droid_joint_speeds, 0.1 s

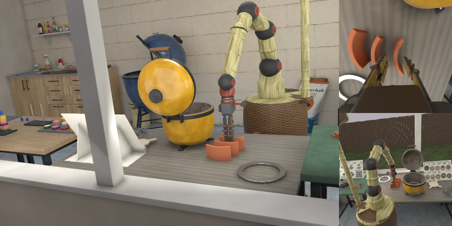R joints -8 13 37 97 0 33 75, 533 76 90, -1 0 -100, -92 -40 1, 48. Torso joints 193. Base. Camera 1833 1170 671, -62 -74 -25, -75 66 -11

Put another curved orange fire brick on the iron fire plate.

[0.00, 0.06, 0.04, -0.02, 0.00, -0.08, 0.00, 0.63, 0.000, 0.000, 0.000, 0.00]
